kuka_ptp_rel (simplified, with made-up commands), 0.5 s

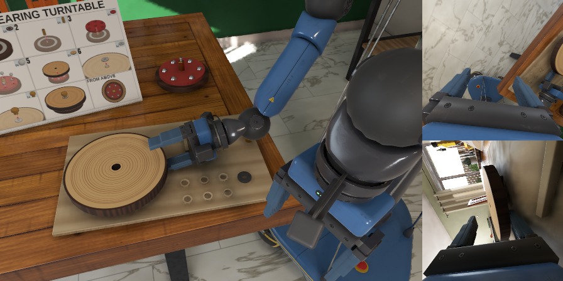R joints -14 5 52 -120 -38 42, 594 -206 59, 94 -31 -18, -17 5 -98, 70. L joints -5 18 97 5 -109 -168, 553 158 211, 10 -9 -99, 9 -99 10, 94. Torso joints 757. Base. Camera 760 265 584, -38 -60 -70, -84 55 -1

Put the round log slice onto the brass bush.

R: PTP_REL {A1 0.07, A2 0.15, A3 -0.29, A4 -0.27, A5 -0.03, A6 0.30}
R: GRIP(31.2)
L: PTP_REL {A1 0.00, A2 0.02, A3 -0.05, A4 0.00, A5 0.02, A6 0.00}
